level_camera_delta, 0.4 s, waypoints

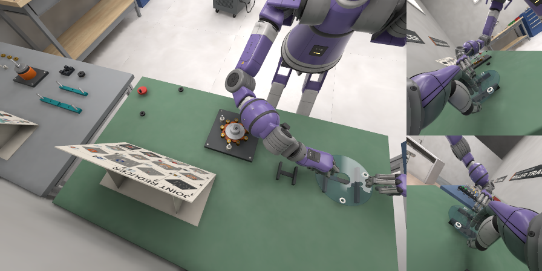R 360 655 205, 39 91 -16, 85 -42 -33, 27, tips 15 26 124, 23 68 125, 7 68 125, -10 41 66. L 519 654 144, -40 91 16, 84 42 -33, 27, tips 15 -26 124, 24 -68 126, 7 -67 125, -10 -40 66. Base. Camera 696, -7 88 48, 100 8 0

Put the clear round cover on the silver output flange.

R508512497500499500480t500506500i500494500m500494500r500500500 L493513503500500500479t500494500i500506500m500506500r500500500 B500500500
